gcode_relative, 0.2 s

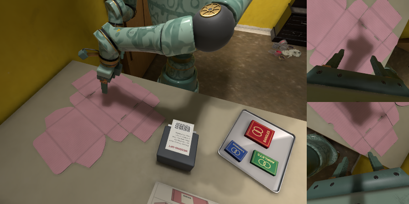R 348 -177 95, 34 2 -94, 85 -44 29, 60. L 488 -35 107, 16 -25 -96, -85 -53 0, 80. Base. Camera 664 402 546, -42 -42 -81, -68 73 -3

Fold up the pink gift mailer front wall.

T1 G91 G1 X-14.8 Y33.2 Z-7.5 A-1.1 B-4.9 C9.4 S59.9
T2 G91 G1 X38.6 Y4.1 Z-27.5 A-1.2 B-4.7 C-15.0 S80.0
